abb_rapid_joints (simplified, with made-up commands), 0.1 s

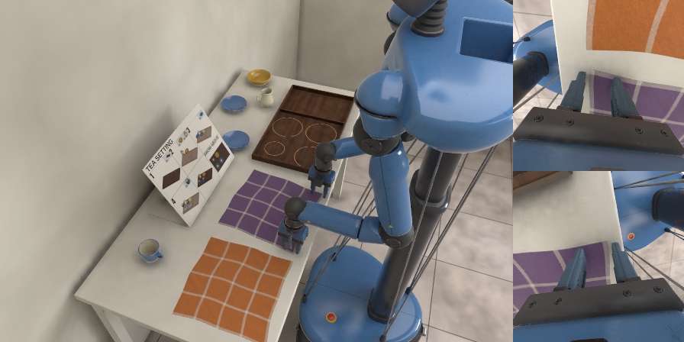R joints -37 -22 112 0 -90 -48, 255 -84 21, 0 0 -100, -100 9 -1, 42. L joints -2 -26 114 0 -88 -93, 275 207 20, 1 0 -100, 100 -9 1, 41. Torso joints 767. Base. Camera 48 1052 1306, 27 -64 -72, -93 -37 -2
T_ROB_R: MoveAbsJ [-37.1,-21.7,111.9,-0.2,-90.0,-47.7], v10, fine, tool0;
T_ROB_R: g_MoveTo 41.8;
T_ROB_L: MoveAbsJ [-2.4,-25.6,114.3,0.1,-88.3,-92.8], v10, fine, tool0;
T_ROB_L: g_MoveTo 40.6;
Set_torso [766.5];
Set_base [0.0,0.0,0.0];

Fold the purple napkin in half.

T_ROB_R: MoveAbsJ [-37.1,-21.6,110.6,-0.3,-88.7,-47.7], v60, fine, tool0;
T_ROB_L: MoveAbsJ [-2.2,-25.5,112.9,0.1,-87.0,-93.4], v60, fine, tool0;
Set_base [0.0,0.1,0.0];
